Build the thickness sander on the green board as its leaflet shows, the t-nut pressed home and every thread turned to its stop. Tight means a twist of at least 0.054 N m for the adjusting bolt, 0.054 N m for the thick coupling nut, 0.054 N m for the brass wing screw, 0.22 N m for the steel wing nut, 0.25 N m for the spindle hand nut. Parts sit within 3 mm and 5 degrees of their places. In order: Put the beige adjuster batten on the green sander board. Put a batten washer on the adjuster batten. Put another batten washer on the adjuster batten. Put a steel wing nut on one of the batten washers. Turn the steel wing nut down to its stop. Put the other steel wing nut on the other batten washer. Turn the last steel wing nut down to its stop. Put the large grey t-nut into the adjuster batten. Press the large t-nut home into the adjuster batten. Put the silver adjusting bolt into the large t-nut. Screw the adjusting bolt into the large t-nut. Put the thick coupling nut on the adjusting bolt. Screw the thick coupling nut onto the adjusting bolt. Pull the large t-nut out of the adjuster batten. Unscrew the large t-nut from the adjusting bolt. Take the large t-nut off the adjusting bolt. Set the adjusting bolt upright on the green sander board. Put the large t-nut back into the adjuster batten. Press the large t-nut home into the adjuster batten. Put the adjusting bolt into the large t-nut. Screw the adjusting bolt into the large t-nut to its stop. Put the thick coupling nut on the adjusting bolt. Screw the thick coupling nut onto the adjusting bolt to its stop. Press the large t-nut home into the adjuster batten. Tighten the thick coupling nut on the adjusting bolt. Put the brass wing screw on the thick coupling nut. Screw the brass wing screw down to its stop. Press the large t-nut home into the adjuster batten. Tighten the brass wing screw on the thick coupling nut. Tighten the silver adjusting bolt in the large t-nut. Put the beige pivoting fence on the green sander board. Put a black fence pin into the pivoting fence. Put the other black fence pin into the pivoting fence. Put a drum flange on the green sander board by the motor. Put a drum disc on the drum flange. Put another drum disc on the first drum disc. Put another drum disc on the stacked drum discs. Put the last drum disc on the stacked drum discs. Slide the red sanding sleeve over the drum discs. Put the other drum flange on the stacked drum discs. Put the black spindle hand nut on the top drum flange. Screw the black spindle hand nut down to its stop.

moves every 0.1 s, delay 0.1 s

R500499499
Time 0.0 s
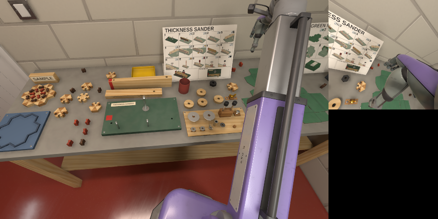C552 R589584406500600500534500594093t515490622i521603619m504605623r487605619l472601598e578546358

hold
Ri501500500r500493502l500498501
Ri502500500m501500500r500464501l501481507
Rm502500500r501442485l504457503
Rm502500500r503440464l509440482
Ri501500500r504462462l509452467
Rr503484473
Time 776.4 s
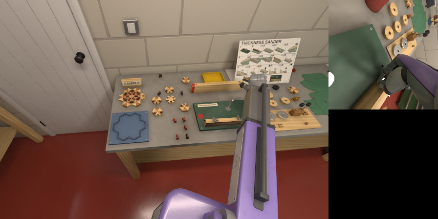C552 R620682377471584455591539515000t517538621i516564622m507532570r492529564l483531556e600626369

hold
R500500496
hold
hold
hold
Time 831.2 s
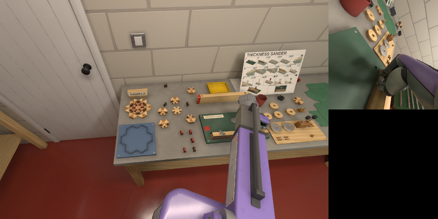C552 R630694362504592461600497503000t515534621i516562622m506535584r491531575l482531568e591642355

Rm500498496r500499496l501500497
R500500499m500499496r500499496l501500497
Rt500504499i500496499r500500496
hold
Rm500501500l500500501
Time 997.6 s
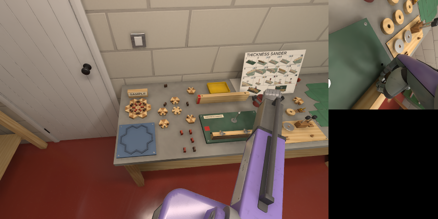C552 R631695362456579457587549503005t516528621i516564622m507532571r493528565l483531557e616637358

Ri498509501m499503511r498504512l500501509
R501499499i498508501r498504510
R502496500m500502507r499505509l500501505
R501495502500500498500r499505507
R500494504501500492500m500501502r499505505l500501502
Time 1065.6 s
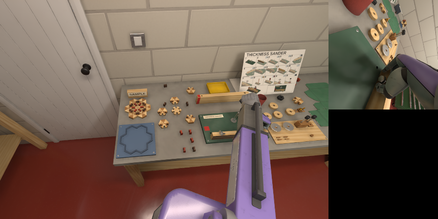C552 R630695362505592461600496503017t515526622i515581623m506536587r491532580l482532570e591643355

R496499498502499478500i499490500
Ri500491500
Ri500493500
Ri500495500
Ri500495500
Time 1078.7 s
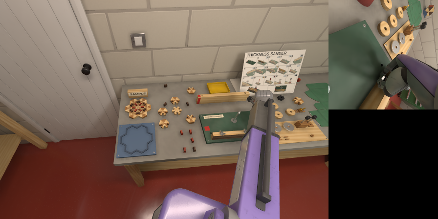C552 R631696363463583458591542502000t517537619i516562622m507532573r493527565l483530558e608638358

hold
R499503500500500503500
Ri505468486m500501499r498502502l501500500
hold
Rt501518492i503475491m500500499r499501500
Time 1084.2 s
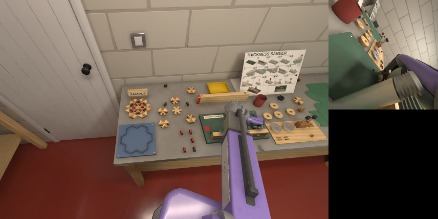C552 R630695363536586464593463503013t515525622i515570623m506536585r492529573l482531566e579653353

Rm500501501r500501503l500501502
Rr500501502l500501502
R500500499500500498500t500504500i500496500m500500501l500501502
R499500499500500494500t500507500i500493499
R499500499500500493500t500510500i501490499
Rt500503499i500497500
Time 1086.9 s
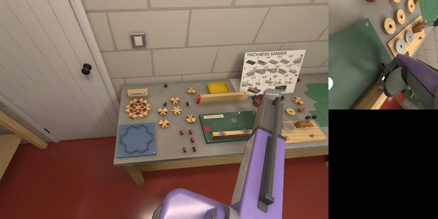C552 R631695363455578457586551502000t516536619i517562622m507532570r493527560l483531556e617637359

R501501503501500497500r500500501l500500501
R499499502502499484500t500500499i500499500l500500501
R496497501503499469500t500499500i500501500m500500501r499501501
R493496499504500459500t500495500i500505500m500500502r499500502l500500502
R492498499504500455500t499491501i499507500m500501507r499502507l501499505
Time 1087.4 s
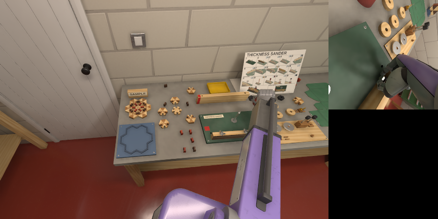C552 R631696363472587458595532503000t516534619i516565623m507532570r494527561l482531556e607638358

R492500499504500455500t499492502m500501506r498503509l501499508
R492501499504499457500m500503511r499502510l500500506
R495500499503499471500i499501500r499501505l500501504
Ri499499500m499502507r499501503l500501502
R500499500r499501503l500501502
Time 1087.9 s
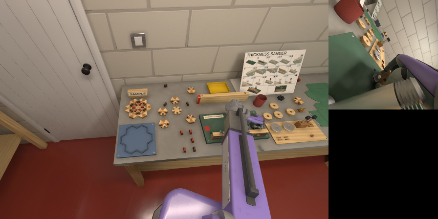C552 R630695363534587464593465503013t515525621i515572623m507534582r492529572l482531564e579653354

Ri500499500m500501503r500501503l500501502
Rm500501502r500501503l500501502
Rr500501503l500501505
R500500499500500499500
R500500499500500496500t500504501i500496500
R500500499501500493500t500508501i500493500
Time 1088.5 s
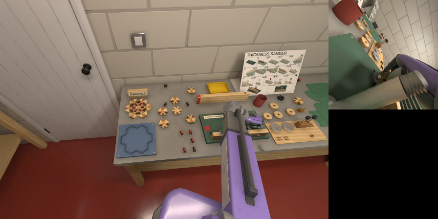C552 R630695363536586464593462503013t515525621i515570623m506536586r491531578l482532569e578654354

Rt500510500i501491499
Rt500503499i500497500
R500500499t502513495i502486497m500499498r500499497l501500499
Rt500502500i500501500m500500501r500500499l500500501
Rt500501501i500499500m500500501
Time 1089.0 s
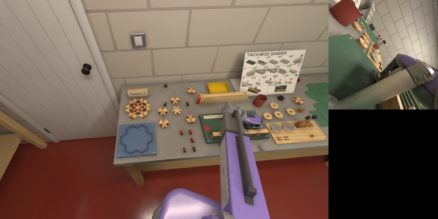C552 R630696363542584465590457503000t515535621i516560622m506536586r491531578l482532570e577656354

Rt499498502i499502500m500501501
R502501498500500502500t501508497i502486496m500500498r500500498l501500499
R503503498499500506500t503520490i505475490m500498496r500499496l501499496
R505503498498500519500t500499501i500503501m500500501r500500501l500500501
R506501498497500533500i499508502r500500501
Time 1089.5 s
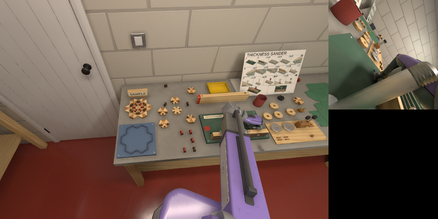C552 R630696363539585464591460503000t516540620i518551619m506536585r491531577l482532569e578656354

R506499498496500544500i499508502m500501502l500501502
R505499499496500547500l501501501
R506499501497500548500
R505499501497500546500
R504501501498500532500l500500501
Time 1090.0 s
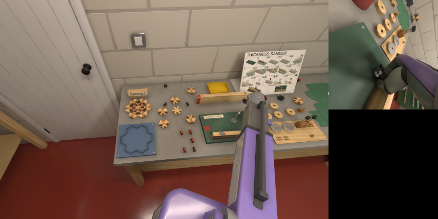C552 R630697363477588459596527503000t515537622i516559622m506536587r492530576l482532570e604640357

Rr499501502
Rr498503504
Rr498504505
Rr497505506
Rr497505507
Rr497506508
hold
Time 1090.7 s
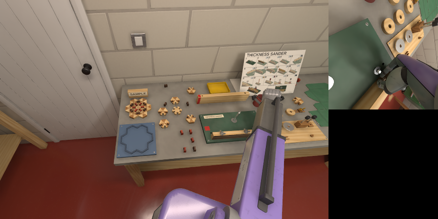C552 R631695363455579457586550502000t515537622i516559622m506536587r492527572l481532571e617637360

Rr498507509
Rr498508509
Rr498508510
Rr497508510
Rr497508510
Rr498509510
Rr498509510
Rr498510510
Rr498510510
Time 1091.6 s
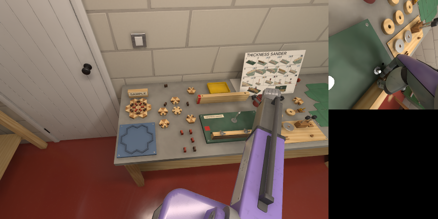C552 R631694363456579457587550502000t515537622i516559622m506536587r491530576l480532571e617637360

Rr498511510
Rr498510510
Rr498510510
hold
R503509500t500493500i499506501
R503507500t500490500i499510502
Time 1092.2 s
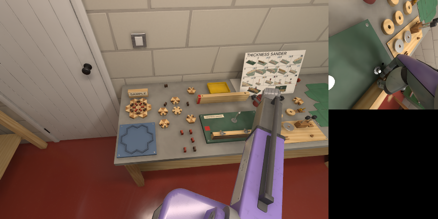C552 R631694363456579457587549502000t515537622i516559622m506536587r491532578l481532571e617636360

R503504499t500487500i499512501
R502500499i499509501
R502496500502499503500
R501493502505498497500r500503503
R500492503508497491500t500499500r501499499
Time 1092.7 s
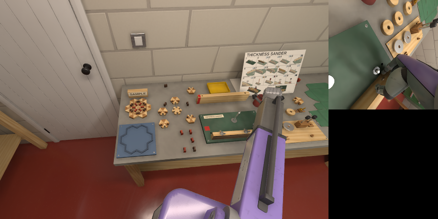C552 R630693363456579457586550503016t515523622i515572623m506536587r489539586l482532571e617635359

R499493503512496485500r502493493
R500495503514496481500r502492492
R499499503515496479500r501494494
R499502504514496480500
R499504503513496482500
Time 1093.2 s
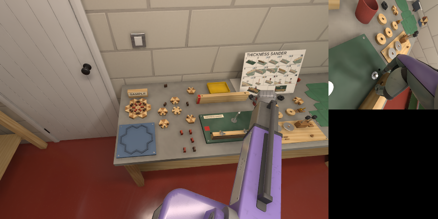C552 R632691366480594472595525516017t515522622i515573623m506536587r491532579l482532571e604633350

R499504503510496486500
R499503501506498492500
hold
hold
hold
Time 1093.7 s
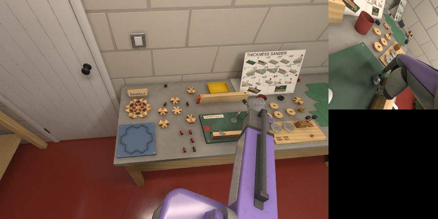C552 R632693368500599485597503523017t515522622i515573623m506536587r491532579l482532571e595637343

R500499499
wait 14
R499501499500500498500
R497503499500501496500
R498507499
R499510499
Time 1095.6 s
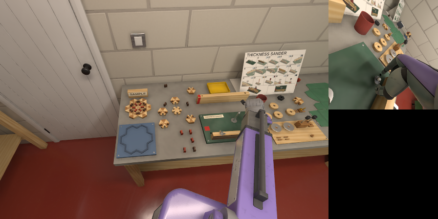C552 R631694368503599485598500522017t515522622i515573623m506536587r491532579l482532571e593638343

R501509498
R500506499
R500503499
R500502499
hold
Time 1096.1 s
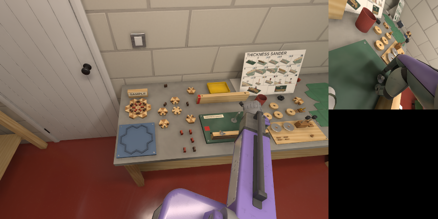C552 R631697367503599485598500522017t515522622i515573623m506536587r491532579l482532571e592642343

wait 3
Rt500502500i500493500
Rt500505500i501490499
Rt500505500
Rt500505500
Rt500505500i500499500
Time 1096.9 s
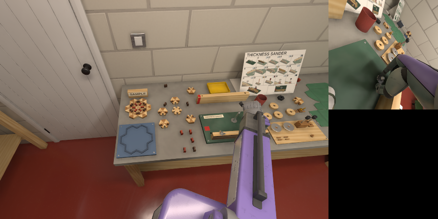C552 R631697367503599485598500522009t515526622i516564622m506536587r491532579l482532571e593642343

Rt500503499i500501500
Rt501507497i501494499m500499497r500499497l501500498
Rt501512496i502487497m500498496r500499496l502499496
Rt501512496i502486497m500498496r500499496
Rt501512496i502486496m500498496r500499496l502499496
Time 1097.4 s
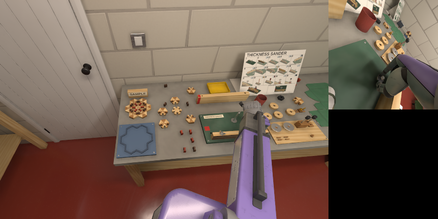C552 R631697367503599485598500522005t515530621i516564622m506535585r491531577l482532569e593642343

Rt502513496i502487497m500498496r500499496l502499496
Ri502487497m500499496r500499496l501499496
Rt502514496m501499496r500499496l501499496
Rm501499496r500499496
Rm500499496r500499496l501500498
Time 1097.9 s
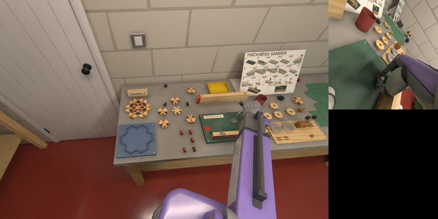C552 R631697367503599485598500522003t515530621i517562622m506533579r492530572l484530562e593642343

Rm500499496r500499496l500501498
Rm500499496r500499496
hold
Rm500500497r500500496l500501499
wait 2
R500499500
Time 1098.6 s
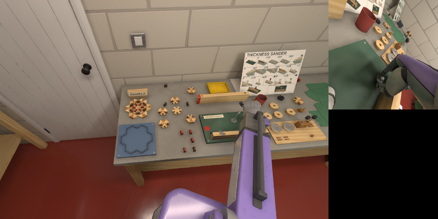C552 R631697367503599485598500522002t515530622i517562622m507532571r492528566l483531557e593642343

R500498500m500501499r500501497l501500500
R500497499
R500496499
Rt503516495i501487496
hold
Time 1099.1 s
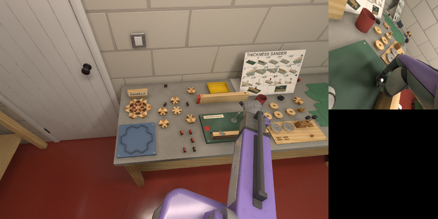C552 R631696367503599485598500522000t515531621i517560622m507533570r492529564l483531556e592641343

hold
Rt502513496i502489497l500500501
Rt501509498i501493498
Rt500507499i501495499m500500501r499500499l500500502
Rm500500502r499500500l501500503
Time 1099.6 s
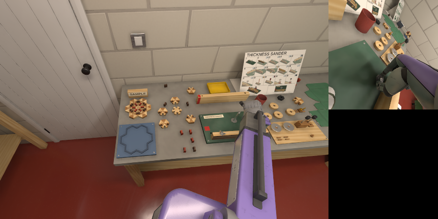C552 R631696367503599485598500522000t517532622i516560622m507533570r492529564l483531556e592641343

Rm500500503r500500501
Rl501500503
hold
hold
R500498500
hold
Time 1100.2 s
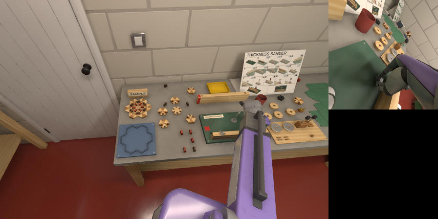C552 R631696367503599485598500522000t516531623i516560622m507533573r492529566l483531559e592641343

hold
hold
R501498499
R501497500
R500496503500500501500
R500496507500500503500
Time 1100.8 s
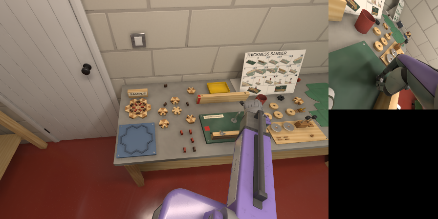C552 R631695368503599485598500522000t516531623i516560622m507533573r492529566l483531559e593640343

R501497512500500507500
R502499516501500512500
R503500517502500516500
R504501518502500518500t500509497i501494499
R504501516502500517500t500511496i501492498m500500499r499500498l501500501
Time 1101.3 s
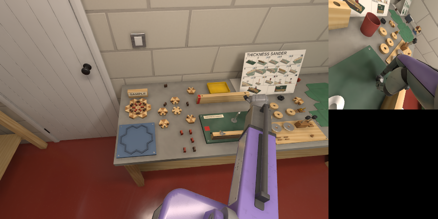C552 R631695375485598486596517522000t516531623i516560622m507533573r492529566l483531559e600637349

R503502513502500515500t500512496i501490498m500500498r499500497l501500500
R502501507501500511500t501513496i501488497l501500499
R502501504501500507500t501510496i501489497m500500498r500500497
R501501501t501509497i501493498l500500499
Rt501507498i501495499l500500501
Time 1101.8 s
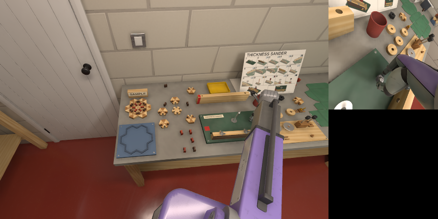C552 R632696380466593488591536522000t515532622i516560622m507533571r492529565l483531557e611635355

R500500499m500500502r500501500l501500502
R500500499
Rl501500503
hold
hold
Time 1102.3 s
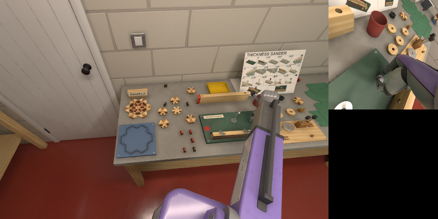C552 R632696380466593488591536522000t515532622i516560622m507533572r492530566l483531559e612636355

R500500499501500502500
R501501499501500503500
R501502499502500504500
R501502499502500503500
hold
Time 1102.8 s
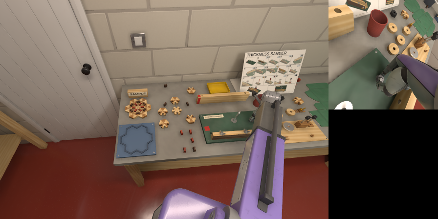C552 R632697380462592490589539523000t515532622i516560622m507533573r492530566l483530559e613636354

Rt501509497m500500501r499500500
Rt501511496i501493498m499500500r499500498l501501500
R500500499t501512496i501491498m500500499l501500499
Rt501513496i501489497m500500498
Rt502514495i502488496r500499498l501500499
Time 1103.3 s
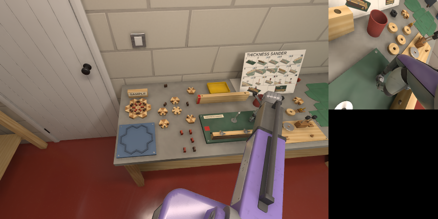C552 R632697380462592491589539523000t516532622i516560622m507533572r492530565l483531558e614637354

Rt502516494i502487496m500500498r500499498
Rt501508498i501494499m500500499r500500499
Rt500499500i500501500m500500501r500501501l500500501
hold
R500500499i500501500
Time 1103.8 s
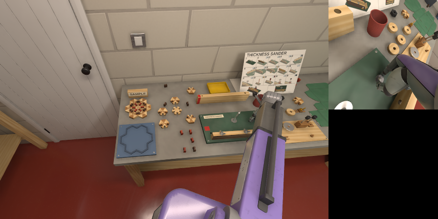C552 R632697380462592491589539523001t515530622i516560622m507533571r492530565l482531558e614637354

Rt500500499i499502500
Ri499503500
Rt500496500i499507501m500500501
Rt500493500i498514501m500501507r499500503l500500502
Rt500489500i498519501m500502509r499502505l500501509
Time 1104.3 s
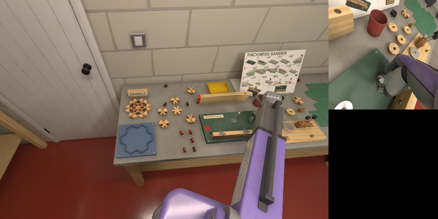C552 R632697380462592491589539524004t515527622i516560622m507533573r492530566l482531558e614637353

Rt500492500i499523500m500503509r499501509l500501506
Rt500497500i499523500m500502508
Ri499524499r500501503l501500505
Rt500501500i499524499m499501504r500500504l500501506
Ri498524499r500500502l500501502
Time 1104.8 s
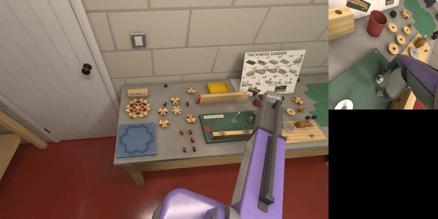C552 R632697380462592491589539524018t515519622i516569622m507536585r491532575l482531567e614636354

Ri498524499r500500501l500501502
Rt500503500i498515501r500500501l500501502
R501501500t500506500i499504501r500500501
R501498500t500506500i499502501
R501494500i499500500
R501489499500502499500i500499500
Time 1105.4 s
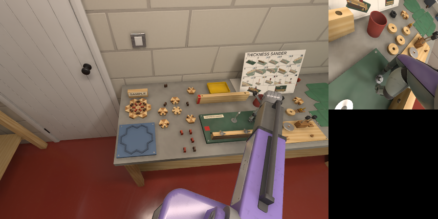C552 R632696380462592491589539524014t515524622i516571623m506536587r491531579l482532570e614636353

R498485499500514489500t500503499i500498500r500500499
R495485499499527478500t500508498i500494499m501499497r500499497l501499498
R493489499499535472500t500499500i499500500m501500500r500500499l500500501
R494494500500535471500t500501500i500499500l500500501
R496498500500523480500t500505499i501495500m500499499r500500498l501500499
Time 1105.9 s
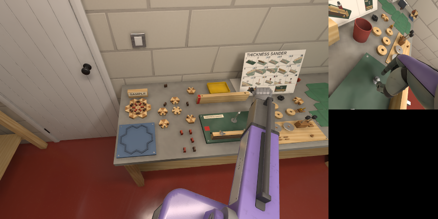C552 R631690380483599498598517494006t515530621i515567622m507536585r491531577l482532569e601633357

R498499500500510491500t500498500i500501500m499500501r500500501l500500501
Rt500496501i500502500r500500501
Rr500500501
hold
hold
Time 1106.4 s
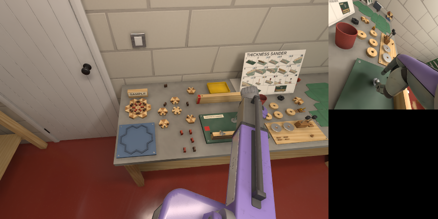C552 R631690380500600500597500474010t515527622i515569623m506536587r491531579l481532570e593636361

hold
R500503499500522500500
R499506499500544500500
R499508500500556500500
R499509499500554500500
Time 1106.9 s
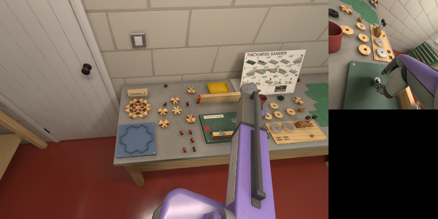C552 R631692380500600500580500441011t515526622i515569623m506536587r491531579l481532571e595638368

R500508498499536501500
R500506499499515501500
R499504498
R500503499
R500501499
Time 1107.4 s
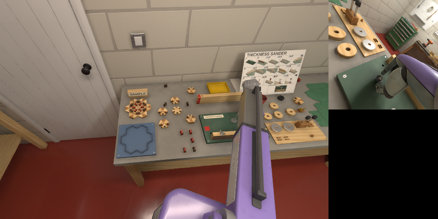C552 R630695380500600500549500413011t515526622i515569623m506536587r491531579l481532571e603641379

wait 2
Rt500504500
Rt500506500i500498500
hold
Rt500505500
Rt500504500i500498500
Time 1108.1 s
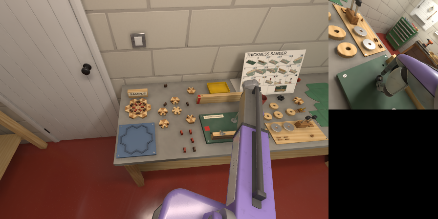C552 R630696380500600500549500413005t515532622i516567623m506536587r491531579l481532571e604642380

Rt500504500i500498500
Rt500504500i500497500
Rt499504500i500496500
Rt499504500i500495499
Rt500505500i501495499
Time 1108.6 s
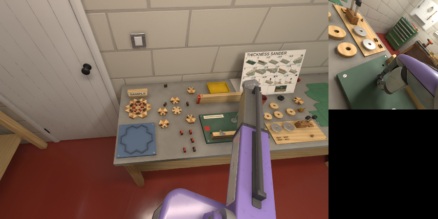C552 R630696380500600500549500413000t515537622i516564622m506536587r491531579l481532571e604642380

Rt500505499i500501500
Rt500504499i499505500
Rt501506497i500499500m500500499r500500499l501500499
Rt501511495i501492498m501498496r500499496l501500497
Rt502514493i502486497l502499496
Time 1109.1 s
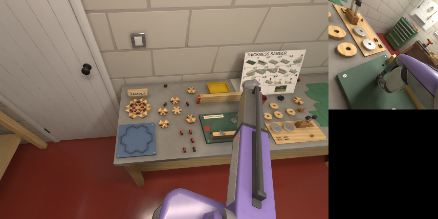C552 R630696380500600500549500413000t515540622i515565622m506536587r491531578l482532570e604641380

Rt501513494m500498496r500499496l502499496
Rm500498496r500499496l502500496
Rm500498496r500499496l501500496
Rm500498496r500499496l501499496
Rm500498496r500499496l501499496
